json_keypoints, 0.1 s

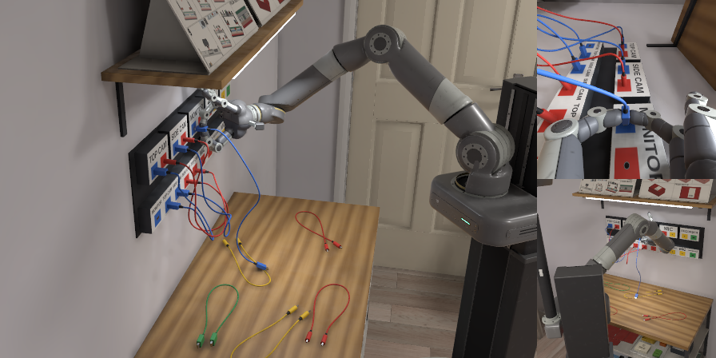R 719 -372 1227, 91 41 5, -2 -7 100, 6, tips 0 -17 157, 30 105 172, 0 12 160, -30 125 157. Base. Camera 1164 1232 1852, -34 -84 -42, -93 37 1
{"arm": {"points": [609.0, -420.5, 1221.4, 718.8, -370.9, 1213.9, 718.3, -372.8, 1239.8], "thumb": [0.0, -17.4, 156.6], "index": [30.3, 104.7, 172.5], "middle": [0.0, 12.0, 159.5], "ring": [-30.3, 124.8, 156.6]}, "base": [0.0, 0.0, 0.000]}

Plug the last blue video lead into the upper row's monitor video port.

{"arm": {"points": [611.2, -421.5, 1221.2, 721.0, -372.2, 1216.7, 720.6, -373.7, 1236.6], "thumb": [0.0, -9.8, 152.8], "index": [30.3, 106.5, 170.9], "middle": [0.0, -2.1, 150.8], "ring": [-30.3, 125.1, 156.4]}}
